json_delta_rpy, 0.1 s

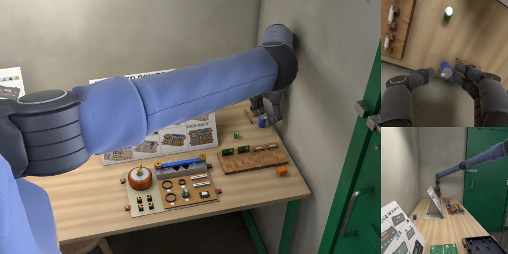R 655 -955 50, 10 3 -99, 96 27 10, 44, tips 0 -33 176, 15 33 178, -15 33 178. Base. Camera -591 -313 1180, 73 -21 -65, -27 -96 -1

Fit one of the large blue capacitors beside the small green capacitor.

{"arm": {"position": {"x": 1.2, "y": -0.2, "z": -1.5}}}
